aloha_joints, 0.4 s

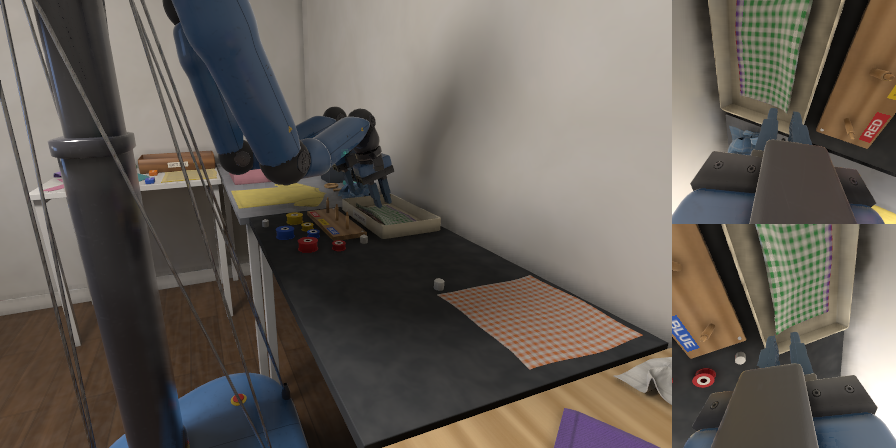R joints -40 23 82 -11 -91 -52, 529 98 866, 31 0 -95, 95 0 31, 20. L joints 11 6 106 3 -94 -100, 528 292 866, 31 0 -95, -95 0 -31, 20. Torso joints 687. Base. Camera 63 -839 1151, 31 89 -32, 94 -33 -1
[0.199, 0.112, 1.842, 0.061, -1.641, -1.751, 0.21, -0.690, 0.400, 1.434, -0.200, -1.585, -0.908, 0.21, 0.687, 0.000, 0.000, 0.000]

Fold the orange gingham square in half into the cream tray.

[0.192, 0.110, 1.847, 0.057, -1.643, -1.747, 0.21, -0.687, 0.396, 1.440, -0.198, -1.585, -0.911, 0.21, 0.687, 0.000, -0.004, -0.003]
